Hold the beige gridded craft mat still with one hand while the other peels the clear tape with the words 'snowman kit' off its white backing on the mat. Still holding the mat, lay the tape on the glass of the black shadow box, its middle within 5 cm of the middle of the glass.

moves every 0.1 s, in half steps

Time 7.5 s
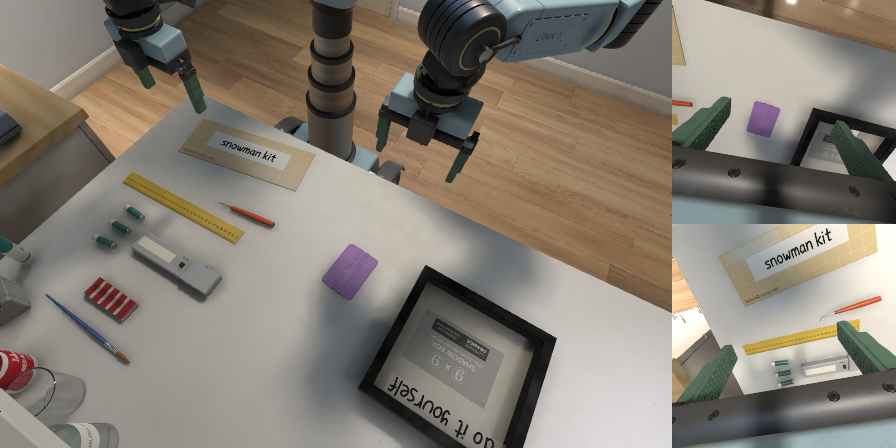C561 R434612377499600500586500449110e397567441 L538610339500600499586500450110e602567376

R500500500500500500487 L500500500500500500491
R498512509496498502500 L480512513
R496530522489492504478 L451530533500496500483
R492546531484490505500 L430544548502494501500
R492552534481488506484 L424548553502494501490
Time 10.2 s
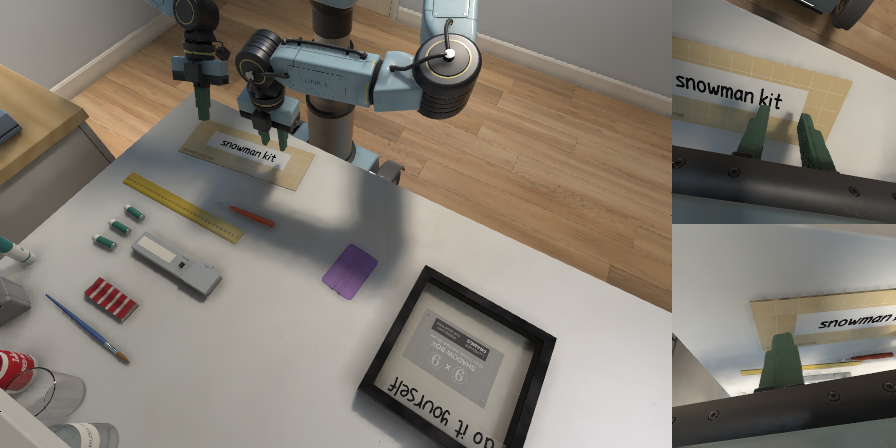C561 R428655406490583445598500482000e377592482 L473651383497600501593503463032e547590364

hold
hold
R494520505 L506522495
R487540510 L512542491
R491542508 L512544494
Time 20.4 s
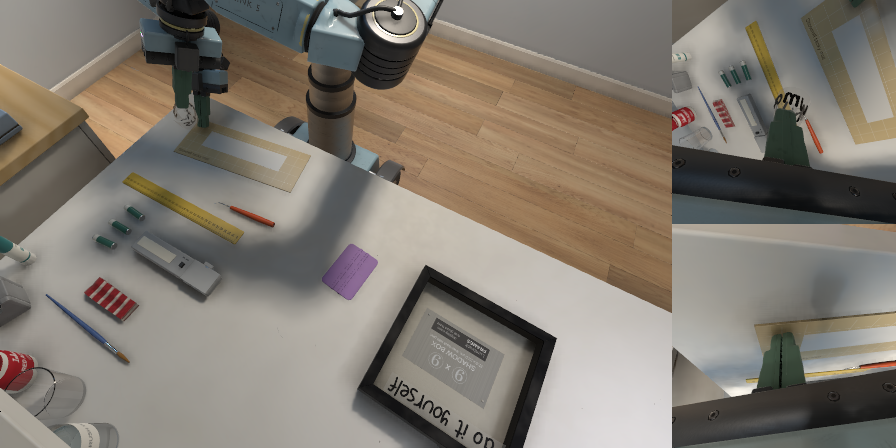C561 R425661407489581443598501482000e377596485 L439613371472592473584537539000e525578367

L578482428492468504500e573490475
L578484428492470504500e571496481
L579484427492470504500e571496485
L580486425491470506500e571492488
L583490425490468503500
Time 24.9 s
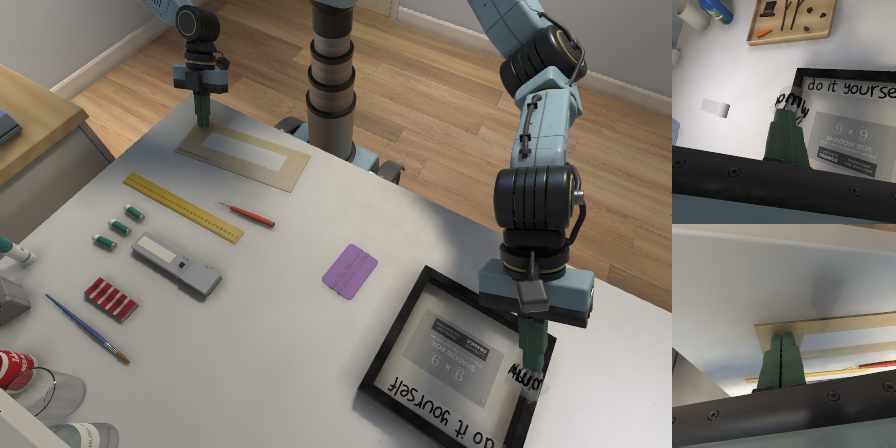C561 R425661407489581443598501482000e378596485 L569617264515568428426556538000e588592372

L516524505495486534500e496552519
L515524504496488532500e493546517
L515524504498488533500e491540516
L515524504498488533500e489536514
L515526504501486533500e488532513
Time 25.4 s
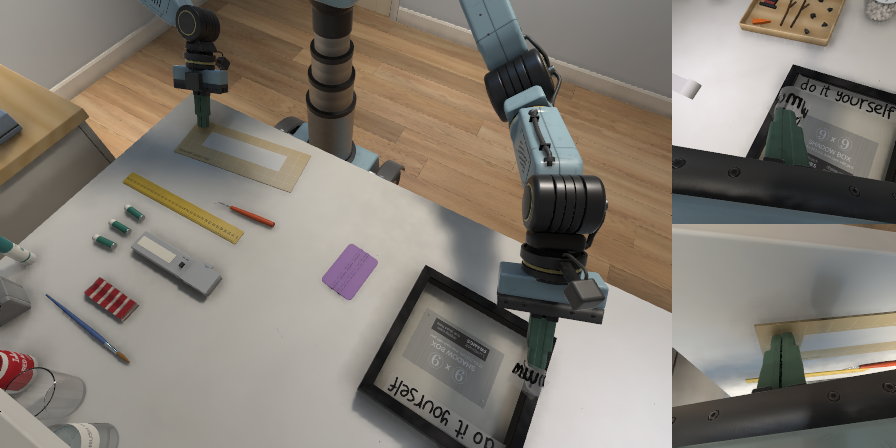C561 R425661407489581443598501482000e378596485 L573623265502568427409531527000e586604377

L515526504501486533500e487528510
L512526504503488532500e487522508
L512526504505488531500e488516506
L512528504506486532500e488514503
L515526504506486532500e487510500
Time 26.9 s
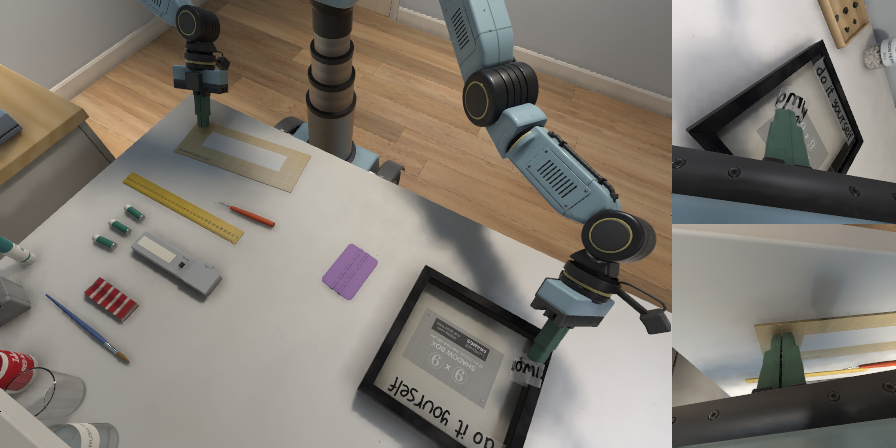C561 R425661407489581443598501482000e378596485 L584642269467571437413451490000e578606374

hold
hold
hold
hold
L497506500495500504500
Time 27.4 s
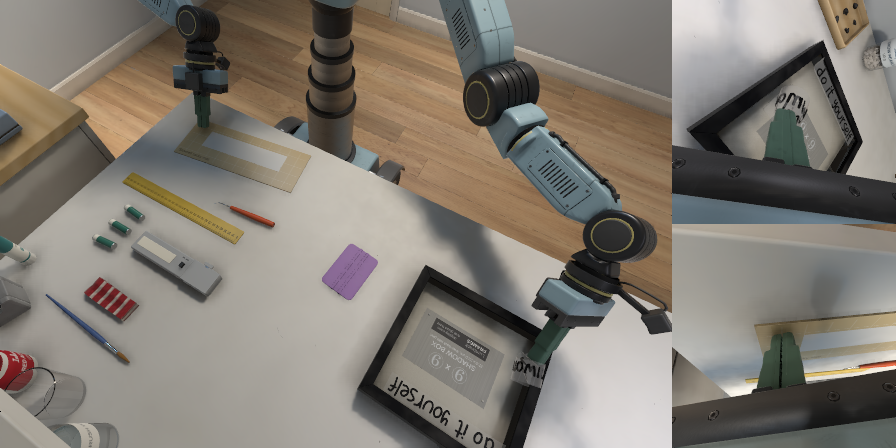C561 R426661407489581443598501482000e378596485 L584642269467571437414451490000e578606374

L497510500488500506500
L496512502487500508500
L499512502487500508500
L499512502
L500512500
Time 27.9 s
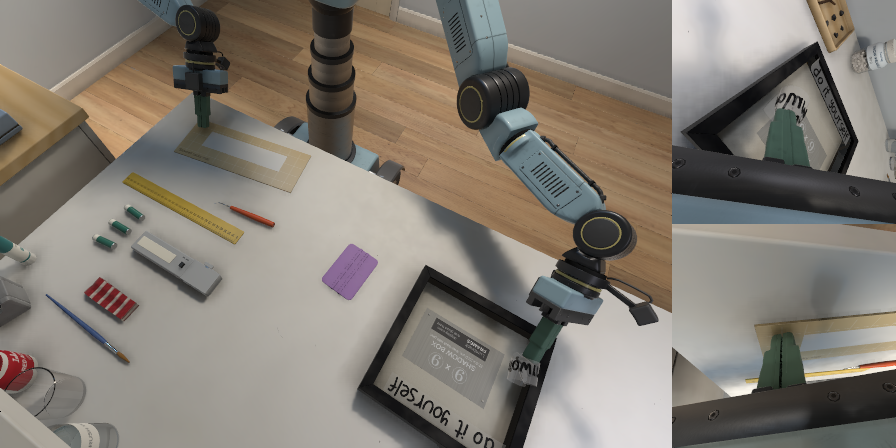C561 R426661407489581443598501482000e378596485 L583645269463562431417445496000e578612378

L498510499
L498508499
L500506500
hold
hold
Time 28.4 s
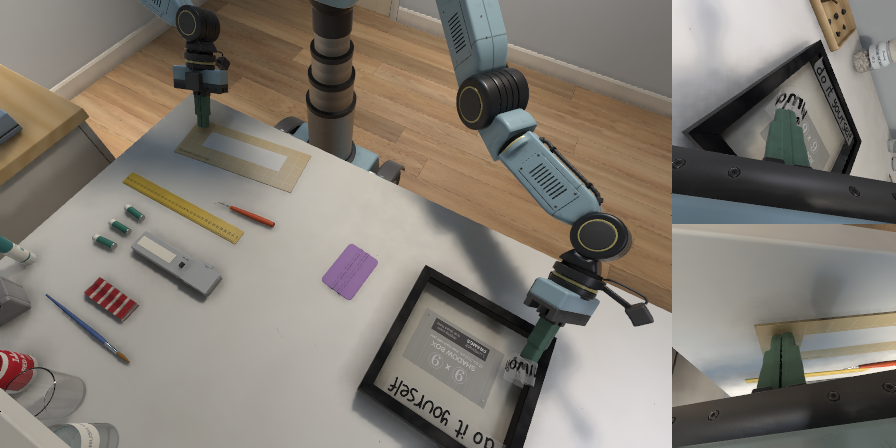C561 R426661407489581443598501482000e378596485 L583646269463562431417445496000e578612378

hold
L497500500494506491500
L496500502488514479500
L493502502487518473500
L493500502486520472500
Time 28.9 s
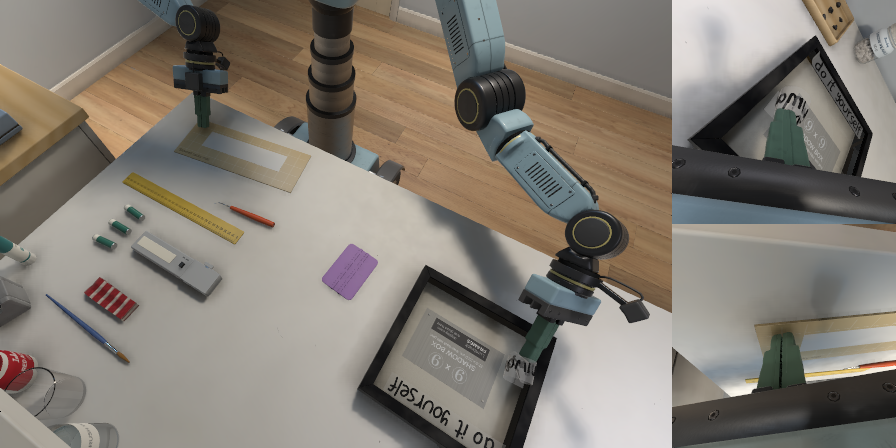C561 R426661407489581443598501482000e378596485 L583646270465562430410456506000e578614380

L495500504486520472500
L495500504487520470500
L495500504487520470500
L496500502487520470500
L496500502487520470500
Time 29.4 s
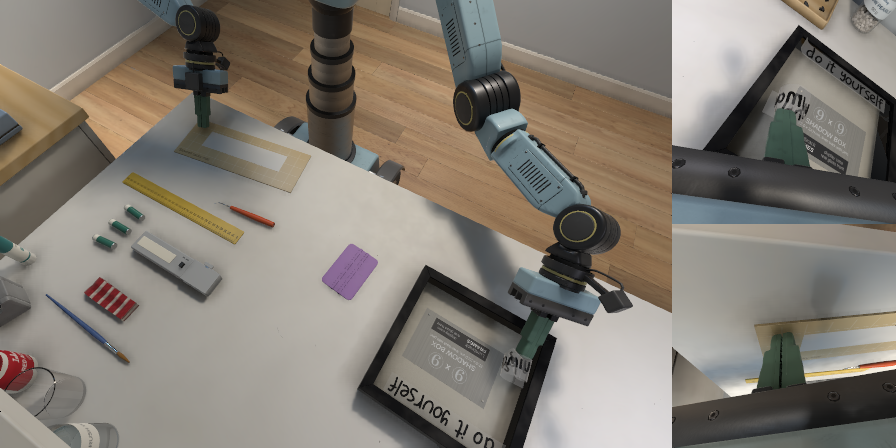C561 R426661407489581443598501482000e378596485 L581646271468562428405484528000e578618383

L496500502487520470500
L495500504488518469500
L495500504490518470500
L494500501489520472500
L494498501490520470500
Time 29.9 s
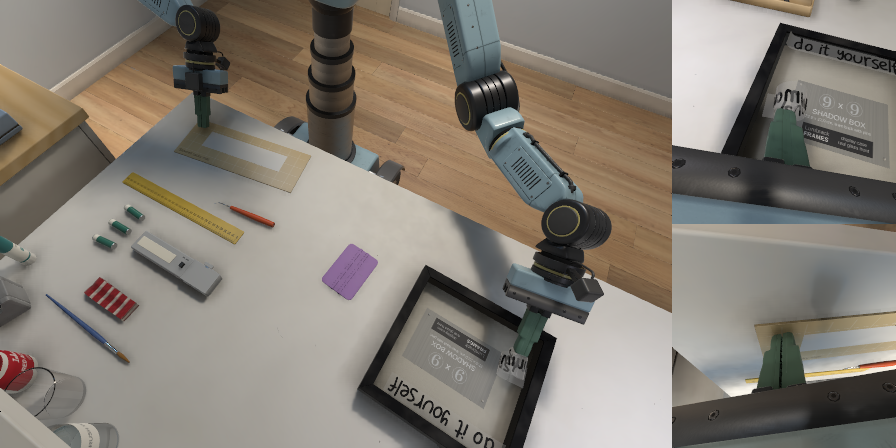C561 R426661407489581443598501482000e378596485 L580646272473562426412515545000e580620386

L495500504490520470500
L495498504490520470500
L496498502491520471500
L494498501491520468500
L493498502491520468500
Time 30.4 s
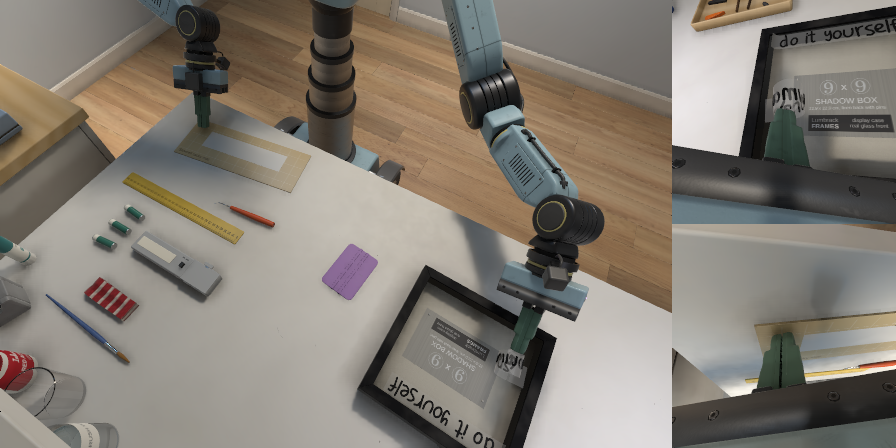C561 R426661407489581443598501482000e378596485 L579645273477562425430543557000e583621388

L493498502493520470500
L493498502493520470500
L493498502493520470500
L493498502493520470500e520496507
L493498502493520470500
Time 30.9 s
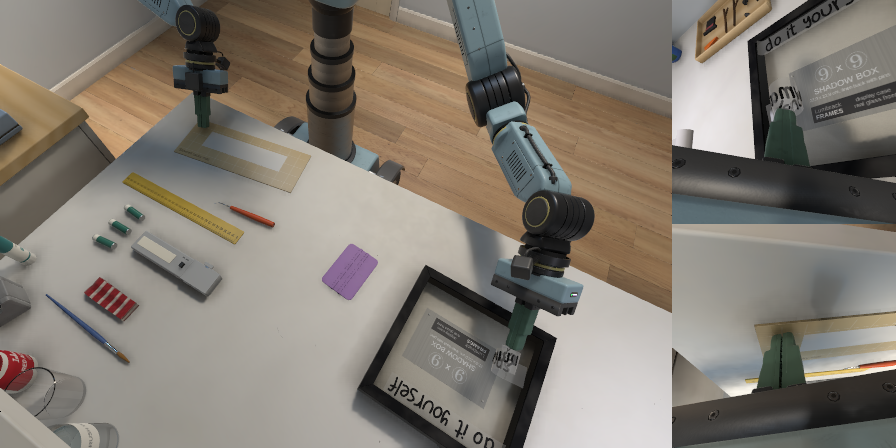C561 R426661407489581443598501482000e378596485 L577645274481562424458565564000e587621390

L492498504493520470500
L492496501494520468500
L492496501495520469500
L493498502495522469500
L493498502495522469500
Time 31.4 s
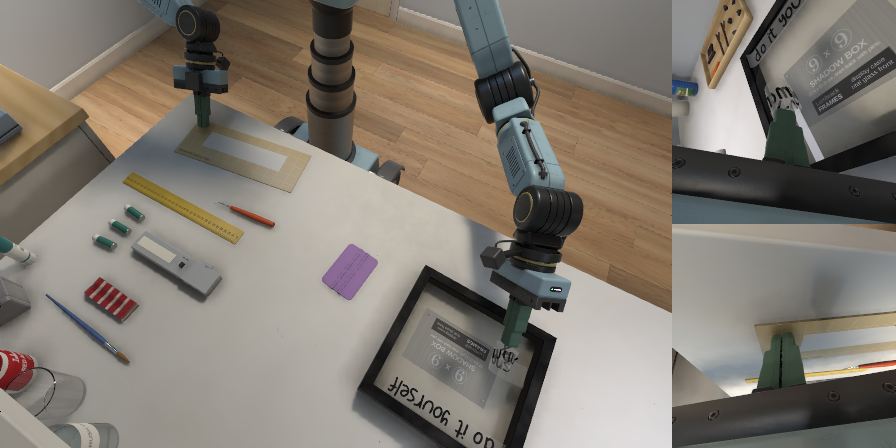C561 R426661407489581443598501482000e378596485 L576644275485563424492576564000e591619391

L490498503495520469500
L492498501495520469500
L492496501495522469500
L490496500495522469500
L490498500495520469500
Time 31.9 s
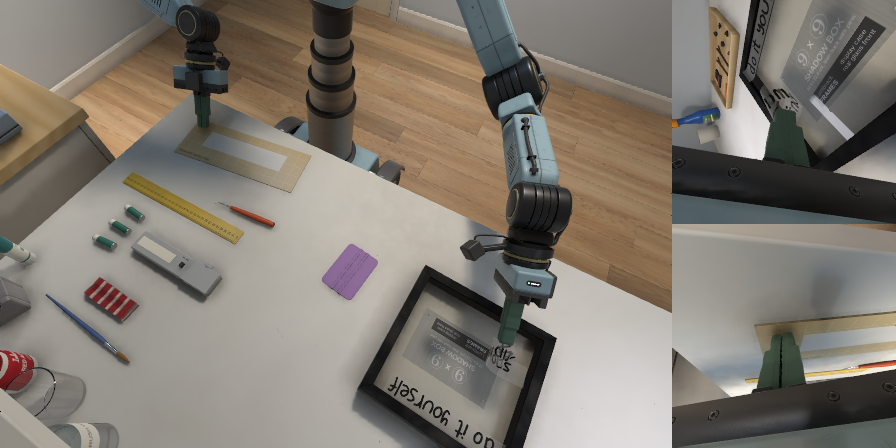C561 R426661407489581443598501482000e377596485 L573643276489563423528576559000e594617391

L490498500497520470500
L490498500497522470500
L493496500497520473500
L493498500498516476500
hold
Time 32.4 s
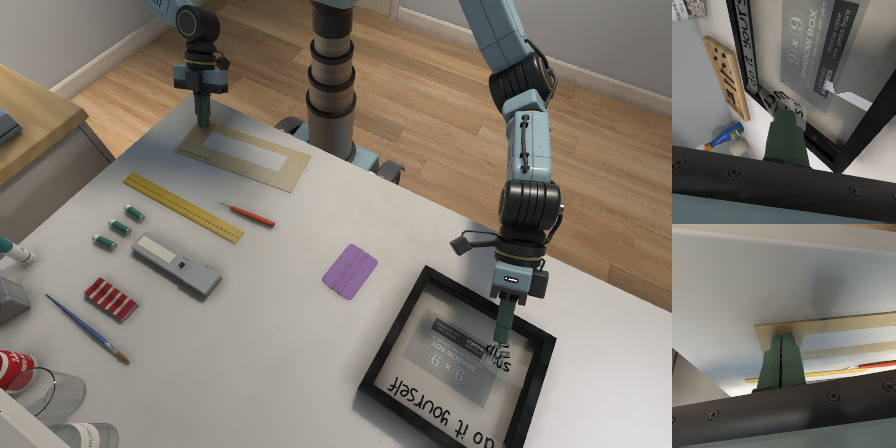C561 R426661407489581443598501482000e377596485 L571642276492563423556567549000e596614390

L497500500501502496500
hold
L498500499500500500500
L498500499498502499500
L496500499498508489500
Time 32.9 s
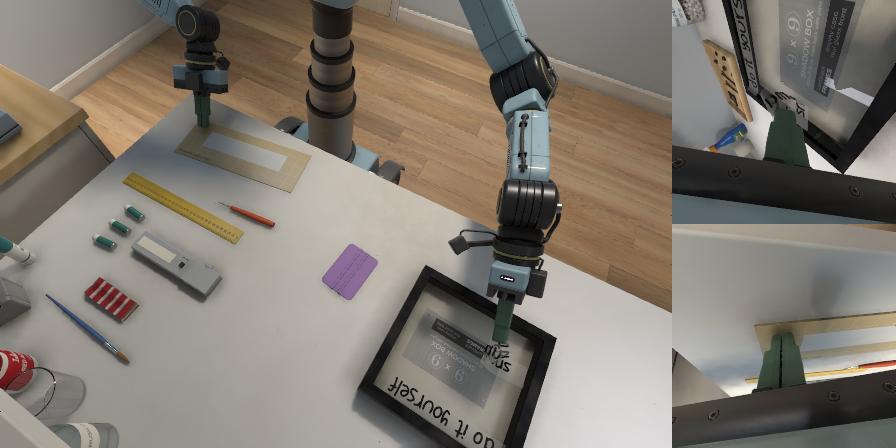C561 R426661407489581443598501482000e378596485 L571642276492563423559565548000e597614390

L494500501498514479500
L493498500499518472500
L492498501500520470500
L490498500500522470500
L490500500498522469500e510480493
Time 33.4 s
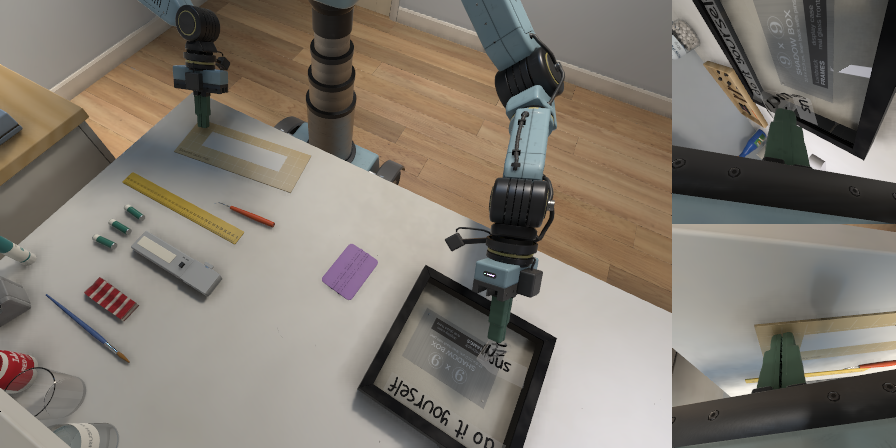C561 R426661407489581443598501482000e378596485 L569641276495564423580548535000e598611389

L492498501498520469500
L490498503500520470500
L492500501500522470500
L492500501500522470500
L493498502500520470500
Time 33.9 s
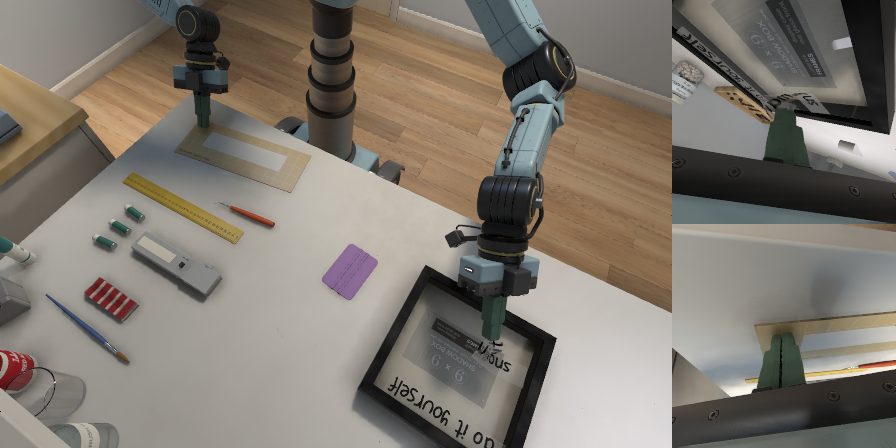C561 R426661407489581443598501482000e378596485 L567641277499564423596522517000e600607387

L493498502501520468500
L490500503501522468500
L490500503501522468500
L493500502503520470500
L493500502503520470500
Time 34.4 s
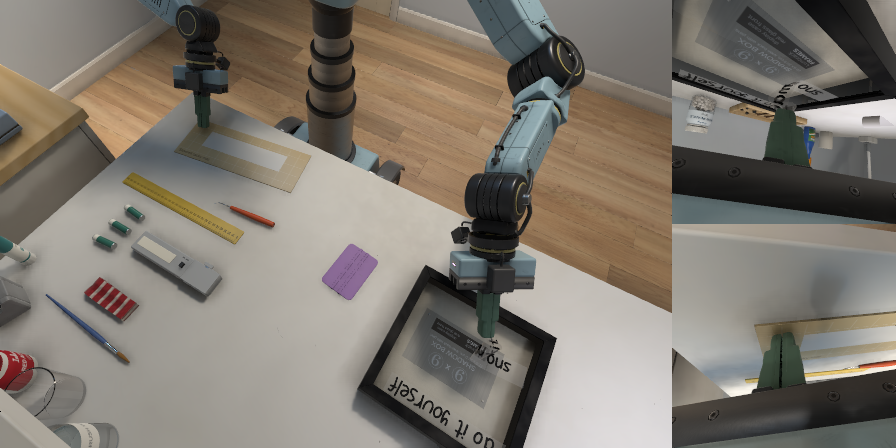C561 R426661407489581443598501482000e378596485 L566640278503564423600492497000e601603386

L492500504503522470500
L492500504503522470500
L492500504503522470500
L493500502503522470500
L493500502503520470500
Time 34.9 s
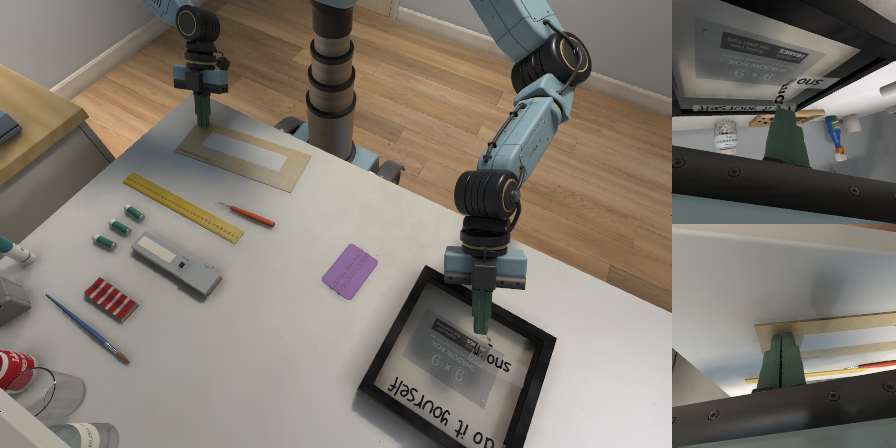C561 R426661407489581443598501482000e378596485 L564640279506564424591464477000e601601384

L492500504503520470500
L491502506503522470500
L492502504504522471500
L493502502504520471500
L492502504504520468500
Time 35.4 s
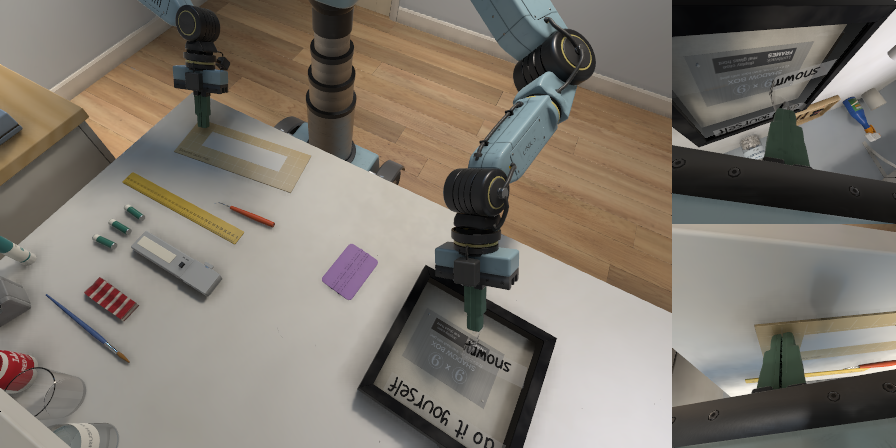C561 R426661407489581443598501482000e378596485 L562640281510564424571442460000e601599383

L492502504504522468500
L492502504504522471500
L494502505506520472500
L492502504505520469500
L493502502505522469500
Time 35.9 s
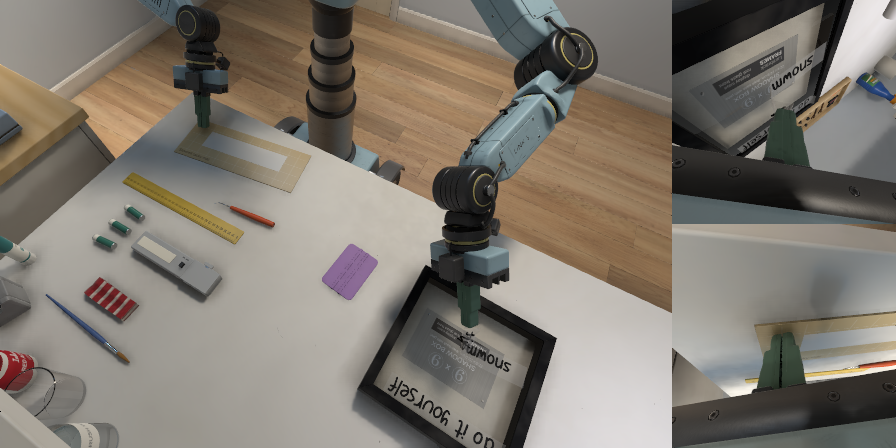C561 R426661407489581443598501482000e378596485 L560640282513564424542427446000e600597382

L492504504507522470500
L495502504507522470500
L492504504507522470500
L493504502507520470500
L492504504507520470500
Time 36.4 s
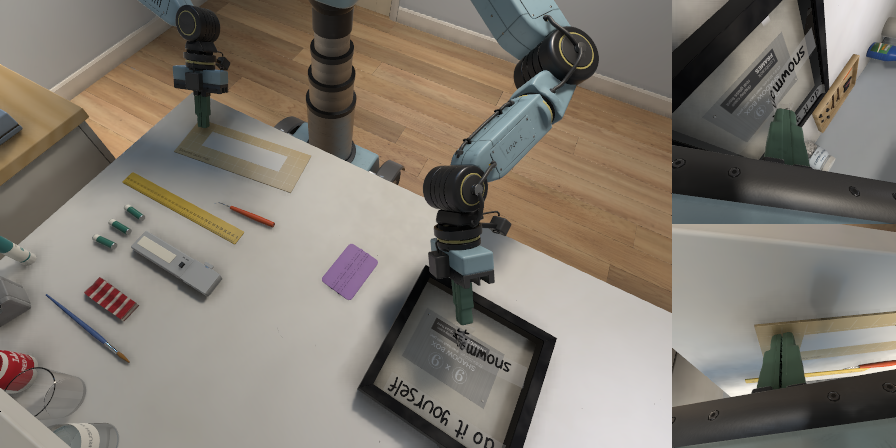C561 R426661407489581443598501482000e378596485 L559641283517565425508424436000e599596380

L493502502506518472500
L495502504507514478500
L497502500505508486500
hold
hold
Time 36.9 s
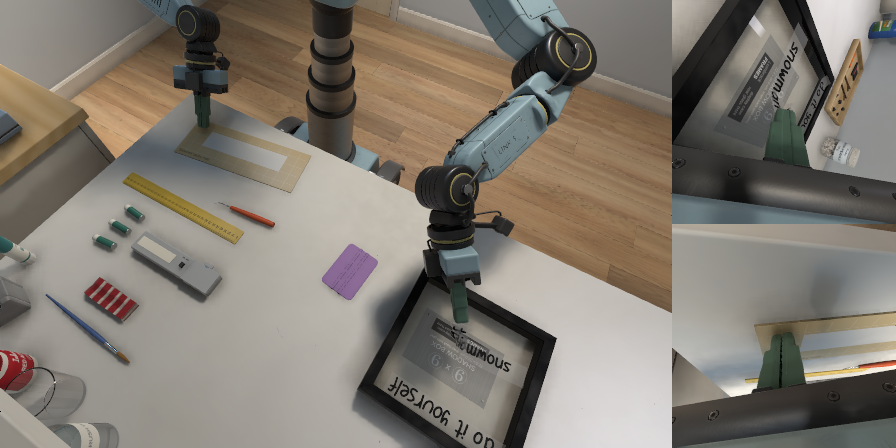C561 R426661407489581443598501482000e378596485 L558642284520565426488427433000e597596379

hold
L497502500503506490500
L496502499507512478500
L494502498510516470500
L493504500513518470500
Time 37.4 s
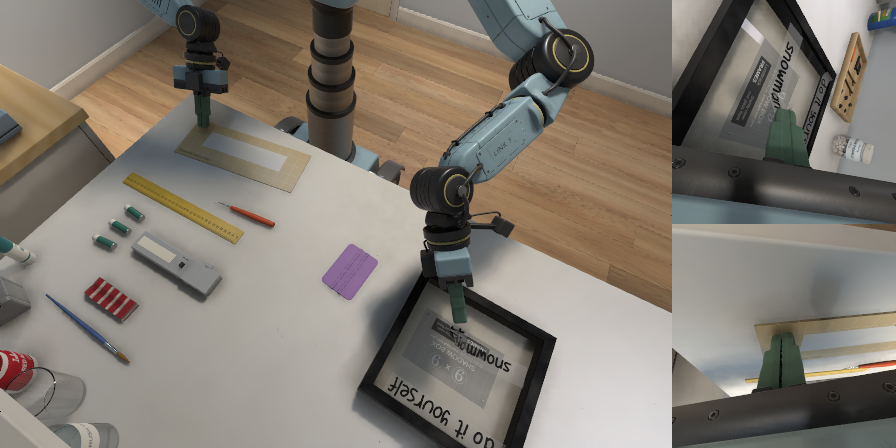C561 R426661407489581443598501482000e378596485 L557642284523565428473433431000e595596378

L493504500513518470500
L494502498513518470500
L494504498513518470500
L496504499515518469500
L496502499515518469500
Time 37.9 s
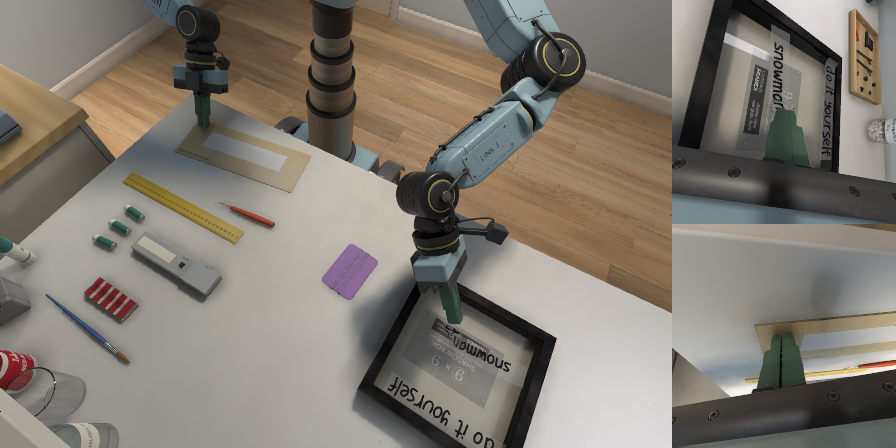C561 R426661407489581443598501482000e378596485 L556643284531566431444454431000e591595375

L494502498516518472500
L492504497516518472500
L495504496517518470500
L495502496519518471500
L495502496517518473500
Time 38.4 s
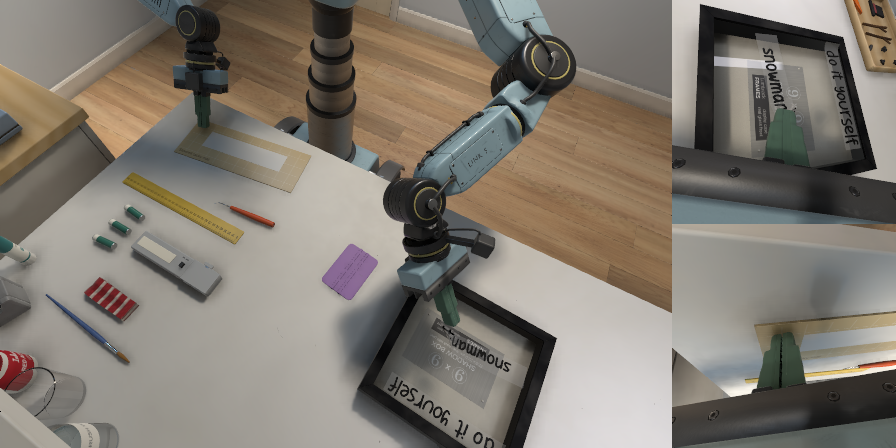C561 R426661407489581443598501482000e378596485 L555643283538567436424483437000e585594372

L495502496517520473500
L495504496519520474500
L495502496519518474500
L494502495519518474500
L495502496522520474500
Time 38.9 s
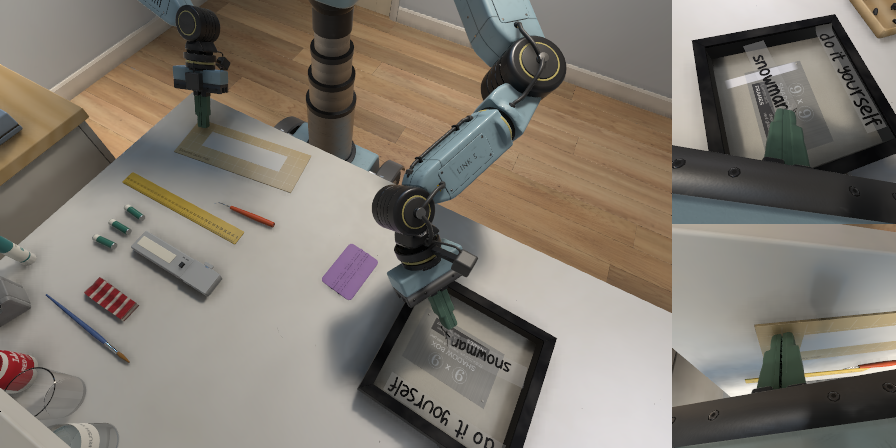C561 R426661407489581443598501482000e378596485 L554643282544568441413514452000e580593369

L496502495523520475500
L495502494522520477500
L496502495522520477500
L495502496522520477500
L495500496522518477500
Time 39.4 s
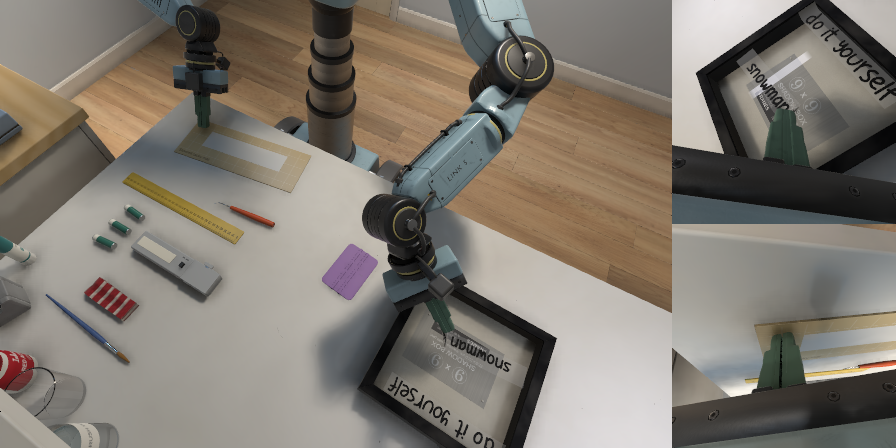C561 R426661407489581443598501482000e378596485 L553644281549569447413542475000e573592367

L494502495524520478500
L496502495523520479500
L496502495524520481500
L495502496525520479500
L495502496525520479500
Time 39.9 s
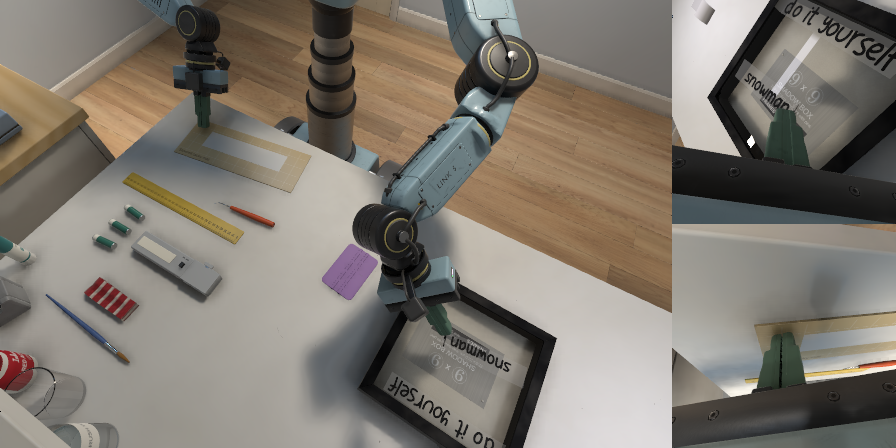C561 R426661407489581443598501482000e378596485 L552644280554570453422562502000e566590365

L495502496526520482500
L495502496524518485500
L495502496520516487500
L494506498514512491500
L494508501509506494500
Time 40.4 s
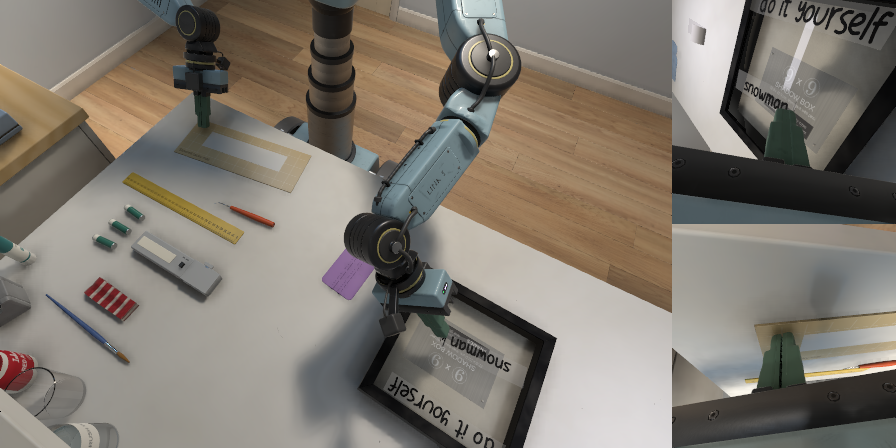C561 R426661407489581443598501482000e378596485 L551644280557571458433569527000e559590364

L490512503507502498500
L489514504506500499500
L490510503
hold
hold
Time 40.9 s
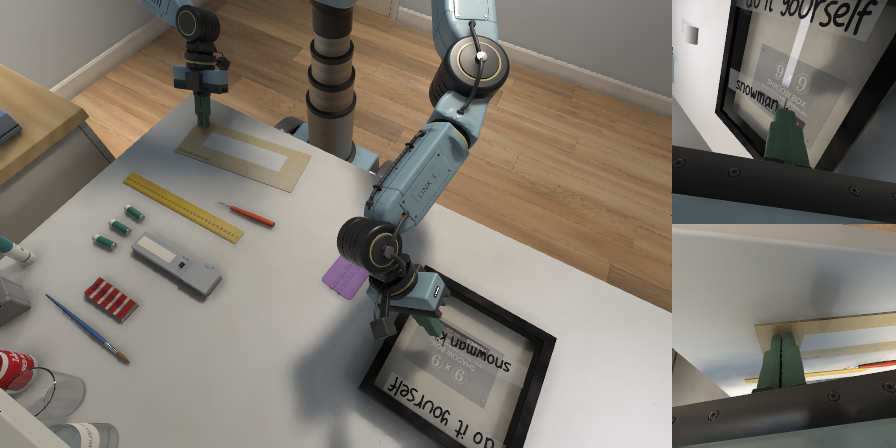C561 R426661407489581443598501482000e378596485 L549646281557572461434569530000e556590364

L497506500502500501500
L493508502503498502500
L489510504
L489510504502500501500
L490510503
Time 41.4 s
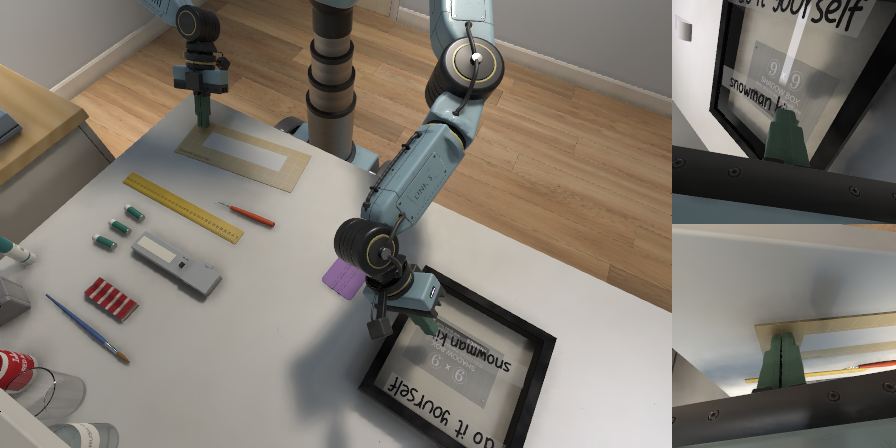C561 R426661407489581443598501482000e378596485 L548648281557573462433568531000e554591364

L493508502
L494508501
L497506500
hold
hold
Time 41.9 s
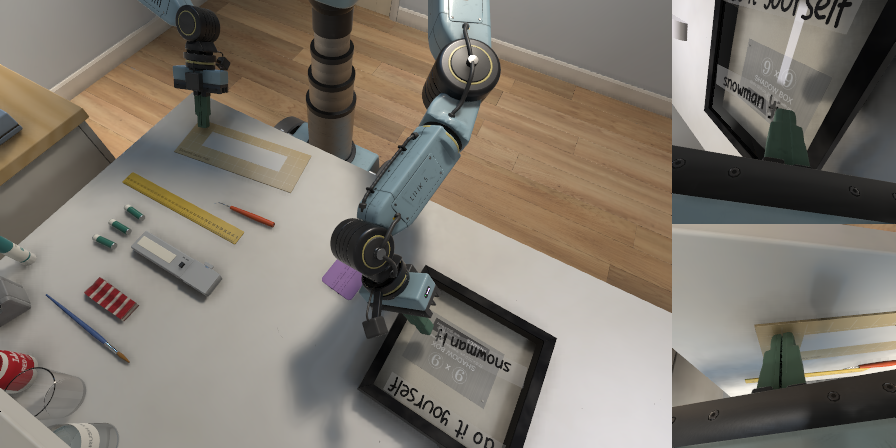C561 R426661407489581443598501482000e378596485 L546650282557573462433568531000e554592364

L497482500501498506510
L496468499499498514512
L498472496499496524500
L502488494499494532508
L503494492499492534500
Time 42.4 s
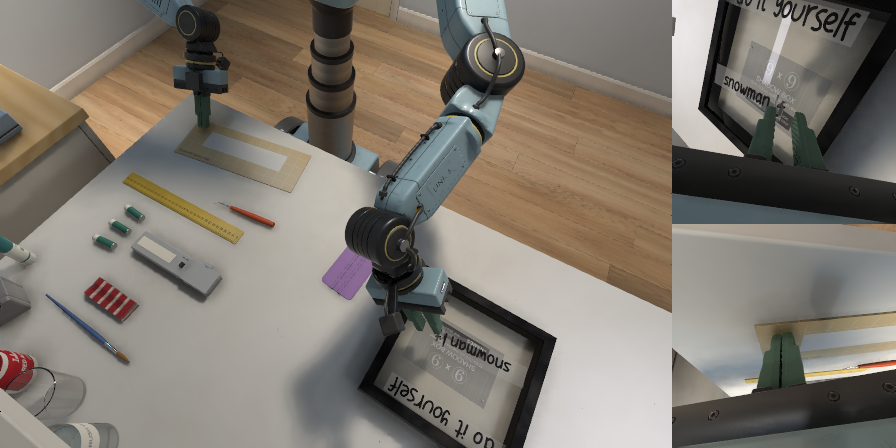C561 R426661407489581443598501482000e378596485 L546645282545582463422555528020e562589364

L505498494501492536508
L503498492500494537500e542490504
L503498492498494536508
L503496492499492534500
L502498494499492534508
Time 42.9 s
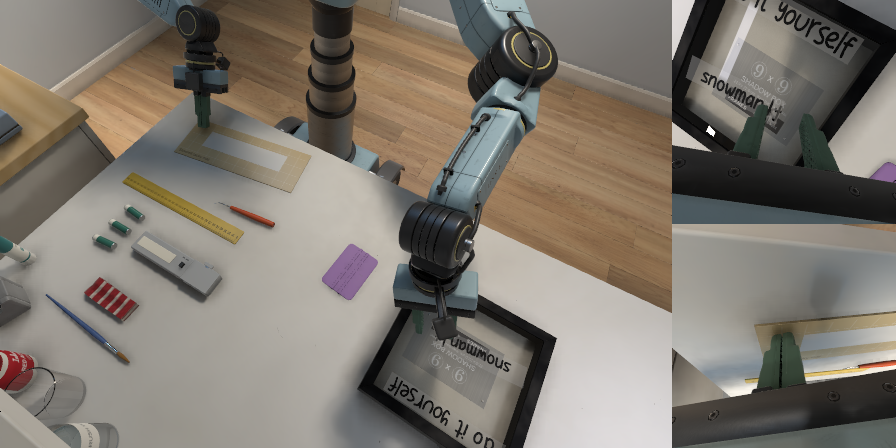C561 R426661407489581443598501482000e378596485 L547644280517592465406526523036e572587365

L503498492498494536500
L503500492498494536509
L503500492499494534500
L503500492499494534506
L503504492499494532500
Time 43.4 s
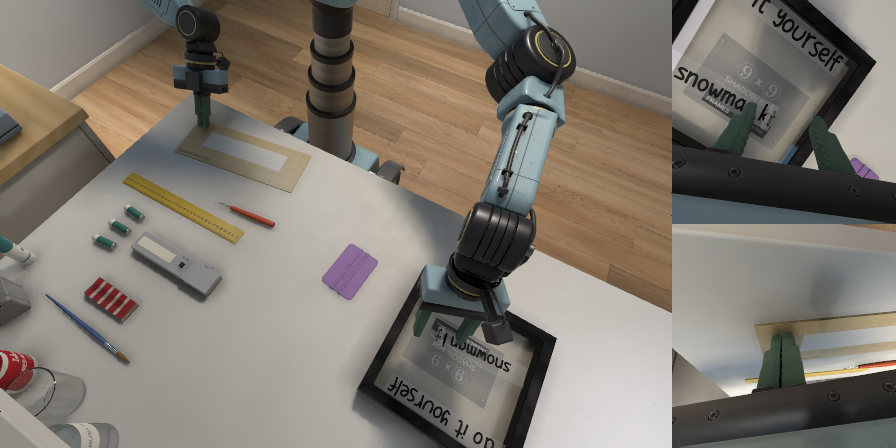C561 R426661407489581443598501482000e378596485 L548644278488593464402493517059e581588368

L503510492500494527500
L501524496500496517500
L498532499498498509500
L497524500
L500510500
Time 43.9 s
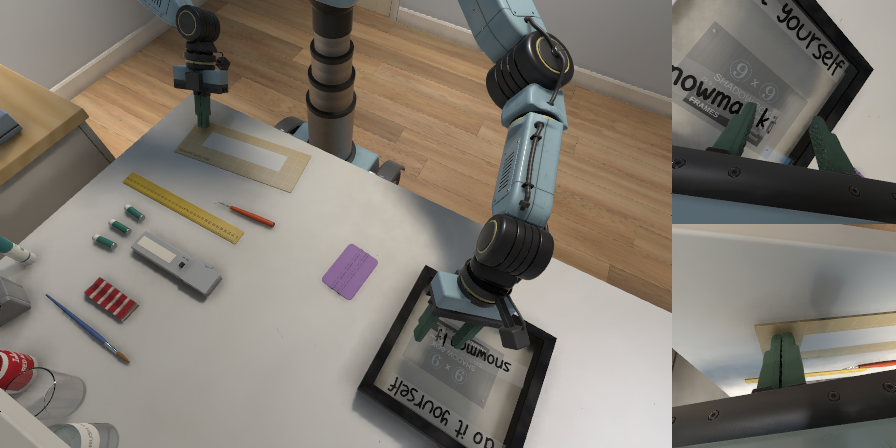C561 R426661407489581443598501482000e378596485 L549649278475590463403479514059e582592369

hold
hold
L498504499
L497508500
L496510499
L496510499
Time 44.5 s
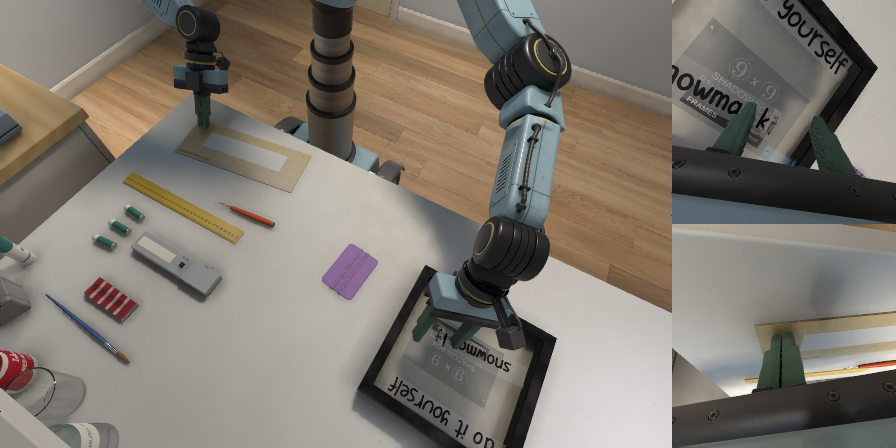C561 R426661407489581443598501482000e378596485 L549650278476590463403479514059e582592370

hold
hold
L497502500502500501500
L497498500
L493498502
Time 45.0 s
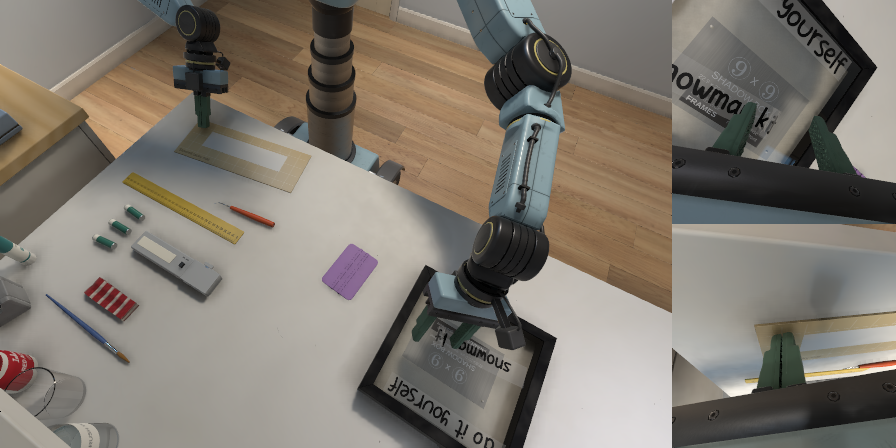C561 R426661407489581443598501482000e378596485 L548650278475590463403479514059e582592369

L489498504
L486500505
L486500505
L486502505
L488502506
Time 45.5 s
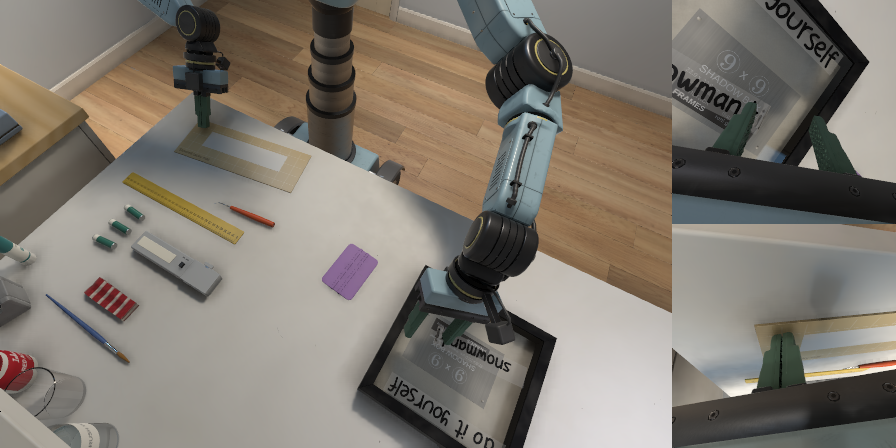C561 R426661407489581443598501482000e378596485 L545650279475590463403479514059e582593370

L488502506
L486500505
L486500505
L486500505
L489500504
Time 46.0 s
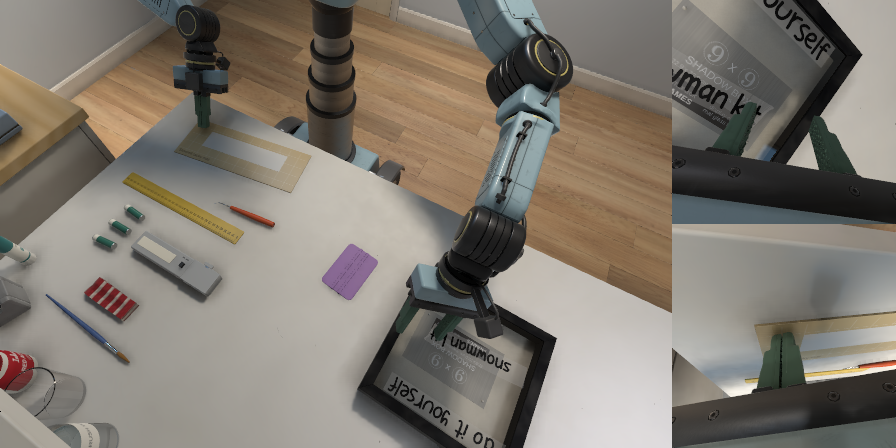C561 R426661407489581443598501482000e378596485 L542650281475590463403479514059e583593370

L489500504
hold
hold
hold
L500474503
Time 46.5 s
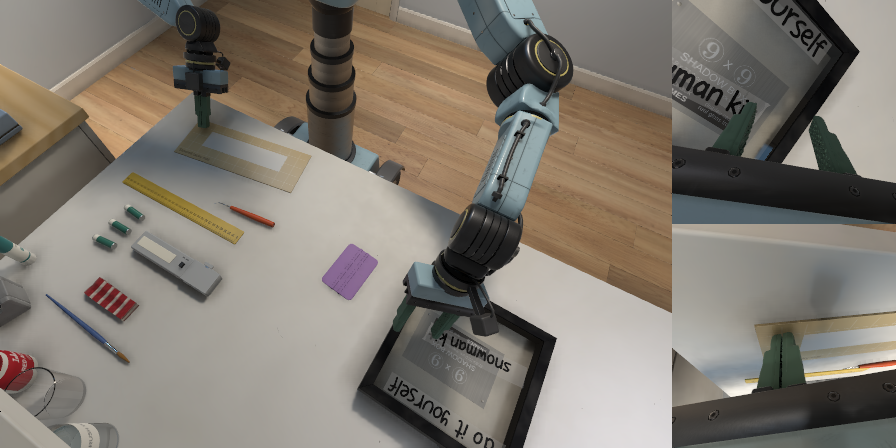C561 R426661407489581443598501482000e378596485 L541649282475590464403479514059e583593370

L502448507
L510442520
R500512503 L515454536
R499490504 L521460545
R501462506 L522458551e561468528
